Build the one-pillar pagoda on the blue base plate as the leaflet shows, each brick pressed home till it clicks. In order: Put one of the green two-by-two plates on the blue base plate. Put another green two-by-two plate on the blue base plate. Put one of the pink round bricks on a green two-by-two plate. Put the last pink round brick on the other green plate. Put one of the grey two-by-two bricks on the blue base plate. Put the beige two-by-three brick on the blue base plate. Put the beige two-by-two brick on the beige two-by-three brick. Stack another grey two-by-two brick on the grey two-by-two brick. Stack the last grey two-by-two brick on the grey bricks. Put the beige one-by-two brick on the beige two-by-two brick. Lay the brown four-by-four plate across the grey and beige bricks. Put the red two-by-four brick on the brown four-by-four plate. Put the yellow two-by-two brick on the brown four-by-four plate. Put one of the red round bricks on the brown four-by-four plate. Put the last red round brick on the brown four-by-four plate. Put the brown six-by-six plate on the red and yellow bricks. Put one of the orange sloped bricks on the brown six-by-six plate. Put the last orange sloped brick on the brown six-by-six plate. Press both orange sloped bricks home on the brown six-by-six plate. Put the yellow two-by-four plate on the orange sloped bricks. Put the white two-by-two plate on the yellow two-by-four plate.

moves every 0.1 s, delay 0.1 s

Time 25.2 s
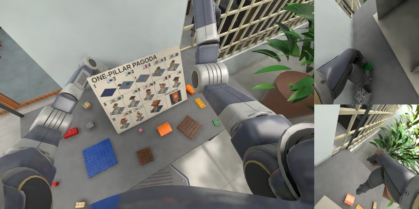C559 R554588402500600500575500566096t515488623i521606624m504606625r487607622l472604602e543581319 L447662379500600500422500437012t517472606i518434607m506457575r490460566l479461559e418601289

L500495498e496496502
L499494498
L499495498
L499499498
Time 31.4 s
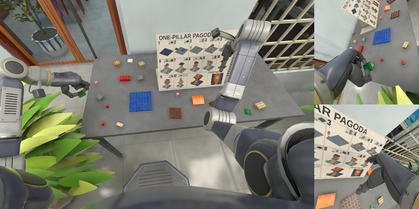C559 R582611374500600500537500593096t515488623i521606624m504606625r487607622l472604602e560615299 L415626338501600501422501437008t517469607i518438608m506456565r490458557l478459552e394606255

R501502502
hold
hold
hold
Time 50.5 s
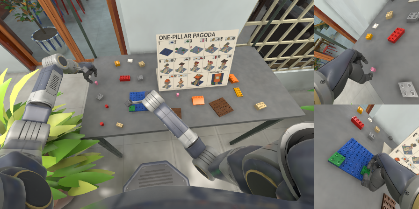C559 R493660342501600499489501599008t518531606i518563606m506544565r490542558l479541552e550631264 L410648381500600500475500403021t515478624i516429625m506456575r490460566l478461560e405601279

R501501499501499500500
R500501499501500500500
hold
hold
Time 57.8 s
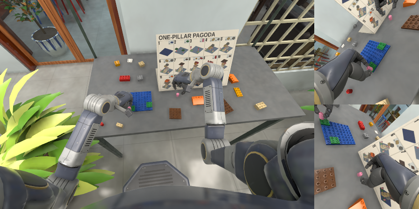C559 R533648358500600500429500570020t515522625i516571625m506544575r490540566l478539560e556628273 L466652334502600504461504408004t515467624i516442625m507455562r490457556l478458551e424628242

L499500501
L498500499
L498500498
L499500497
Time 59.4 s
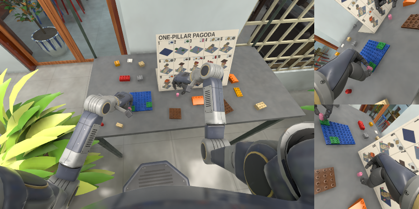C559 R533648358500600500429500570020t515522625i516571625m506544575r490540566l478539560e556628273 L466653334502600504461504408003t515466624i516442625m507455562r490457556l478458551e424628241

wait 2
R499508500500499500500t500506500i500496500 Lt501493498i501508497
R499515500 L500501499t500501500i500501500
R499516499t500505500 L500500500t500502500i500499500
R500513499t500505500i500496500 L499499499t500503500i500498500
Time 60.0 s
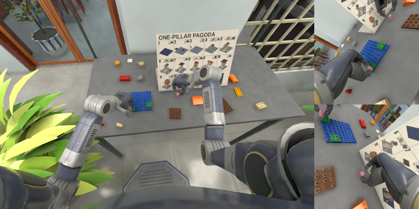C559 R532652359500600500428500569014t515527625i516568625m506544575r490540566l478539560e556629272 L466653334502600504461504408005t515468624i516440626m507455562r490457556l478458551e424628241

R500509499t500505500 L499494499t500503500i500496500
R500505499i500496500 L500487499
R500502499t500505500i500496500 L501481499t500501500i499496500m500500502r500501502l500501501
Rt500505500i500496500 L500479499m500501507r501504503l501503503
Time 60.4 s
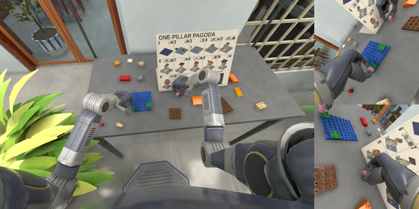C559 R532656358500600500428500569006t515533625i516563625m506544575r490540566l478539560e556629270 L466648334502600503461504408011t515471624i515436626m507455563r490457556l478459551e422627244

Rt500505500i500496500 L500481499m500501505r500501505l501502505
Rt500502499i500498499 L500485499m500501507r500501504
Rt500508497i501492497m500500498r500500498l501501498 L500491499m500500505r500499505l500500502
Rt501514495i502487496m500500497r500500497 Lm499500505l500500502
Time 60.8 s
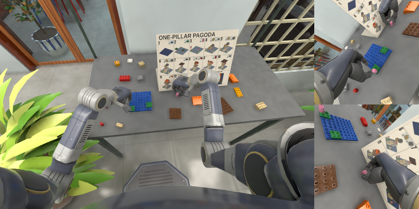C559 R532656358500600500428500569004t515534625i516562625m506544575r490540566l478539560e556629270 L466642334502600503461504408011t515471624i515434626m507456570r490459561l479461556e420626247

Rt501516494i502486495m500500497r500500497l501500497 Lr500500503
Ri502486495m500500497r500500497l501500497 Lm500500502
Rm500500497r500500497 Lr500500502l501500502
Rm500500497r500500497l500500498 Lm500500501r500501502
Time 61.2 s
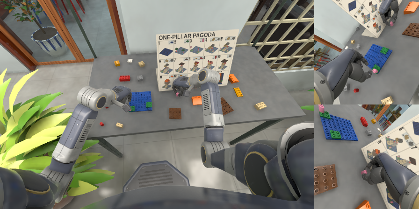C559 R532656358500600500428500569002t515536624i516561625m506544570r490540562l479540556e556629270 L466642334502600503461504408011t515471624i515434626m506456574r490459565l479461558e419626248

Rm500500497r500500497l500500498
Ll500500501
R500498499m500500497r500501497l500501498 L501500502500499500500t500505501i500496500
R500494499 L502500514500495500500t500513501i500488500
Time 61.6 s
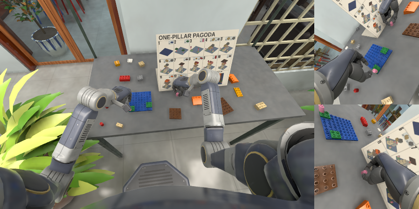C559 R532656358500600500428500569002t515536624i516561625m506544568r491540559l479540554e556629270 L466642334502600503461504408011t515471624i515434626m506457574r490460566l479461559e419626248

R498489498t502514495m500500497l500501498 L505500529500490501500t500514501i500487500e492488533
R487486493500499500500 L508500545499485501500t500510500e494482550
R474486487500497500500m500501497r499501499l500501499 L510500557499482500500e503478559
R460489479500496500500 L511501562500480500500e512475560
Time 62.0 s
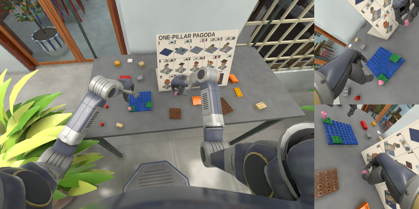C559 R528651357500600500427500568002t515536624i516561625m507544564r491541557l479541552e556629271 L469642349500600502477502403031t515485625i515421626m506456574r490460566l479461559e417621261

R449491473500495500500 L511502563500479500500e520473556
R445494471500495500500i502486495r500502499 L511506561500480500500e528472551
R447497472500495500500 L511511559500481500500e534472545
R456500477500495500500 L508512550500483500500e535474536
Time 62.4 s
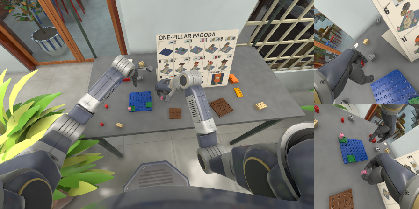C559 R507648346500600500422500563002t515536624i516561625m507545562r490542556l478542551e553630267 L474645376500600500507500400032t515486625i515421626m506456574r490460566l479461559e426609286

R467502482500496501500 L506509538501487500500e531477527
R481504489 L503505521501493500500
R493506496 L500502506
R499505498
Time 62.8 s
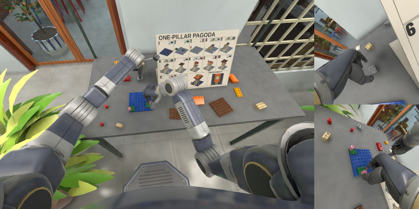C559 R494650339500600500420500560002t515536624i516561625m507545562r490543556l478542551e552631265 L476648390500600499522499402033t515486625i515421626m506456574r490460566l479461559e438600298

hold
hold
hold
hold
hold
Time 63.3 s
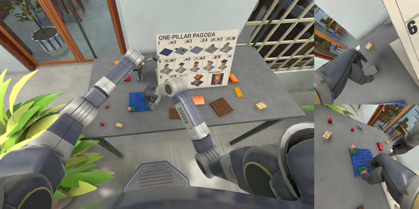C559 R494651339499600500420499560002t515536624i516561625m507545562r490543556l478542551e552631265 L476648390500600500522500402033t515486625i515421626m506456574r490460566l479461559e438600298

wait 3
R499501499500501500500
R498503499
R498503498499501500500
R500502499
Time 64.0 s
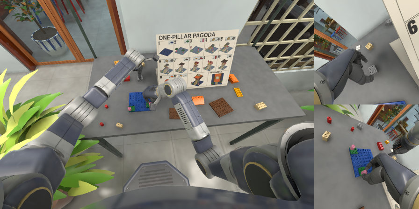C559 R494652339499600499420500561002t515536624i516561625m507545562r490543556l478542551e552631264 L476648390500600500522500402033t515486625i515421626m506456574r490460566l479461559e438600298

R501501499
hold
R500500500
R499500501
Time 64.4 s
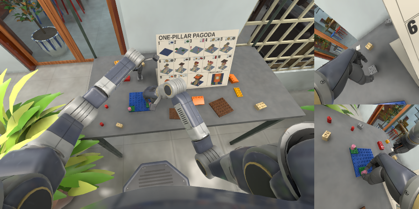C559 R494652339499600499421500561002t515536624i516561625m507545562r490543556l478542551e552631264 L476648390500600500522500402033t515486625i515421626m506456574r490460566l479461559e438600298

R498500500
R498500498
R500500496
R502499496
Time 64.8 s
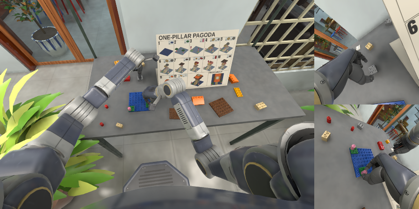C559 R493652339499600499421500561002t515536624i516561625m507545562r490543556l478542551e552631264 L476648390500600500522500402033t515486625i515421626m506456574r490460566l479461559e438600297

R503499499
R502500502
hold
R499500500
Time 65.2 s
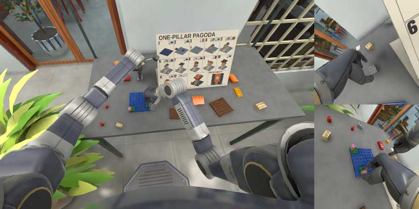C559 R494652339499600499421500561002t515536624i516561625m507545562r490543556l478542551e552631264 L476648390500600500522500402033t515486625i515421626m506456574r490460566l479461559e438600298

hold
R499502498
R500503498
R500504498
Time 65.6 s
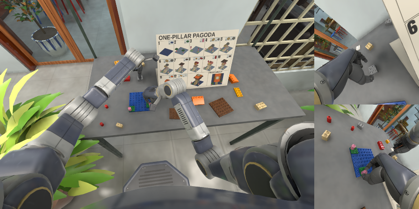C559 R494653339499600499421500561002t515536624i516561625m507545562r490543556l478542551e552631264 L476648390500600500522500402033t515486625i515421626m506456574r490460566l479461559e438600298

hold
hold
hold
R501504498
